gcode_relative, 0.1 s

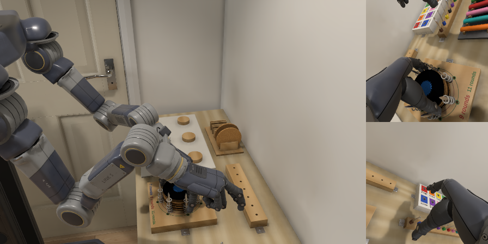R 539 -336 178, 21 -5 -98, 95 -22 21, 96, tips 15 -13 122, 23 105 125, 6 106 126, -10 40 66, -21 39 59. L 472 -156 77, 0 1 -100, -77 64 0, 93, tips 15 8 124, 24 -98 125, 6 -102 125, -10 -41 59, -22 -41 53. Base. Camera 402 -830 704, 12 86 -50, 99 -15 -3

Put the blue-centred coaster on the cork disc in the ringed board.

T2 G91 G1 X-0.1 Y-0.1 Z-0.9 A0.0 B0.0 C0.0 S93.3
T2 M100 (thumb) 0.0 3.1 0.0
T2 M100 (index) -0.1 -2.2 0.1
T2 M100 (middle) 0.0 -2.0 0.0
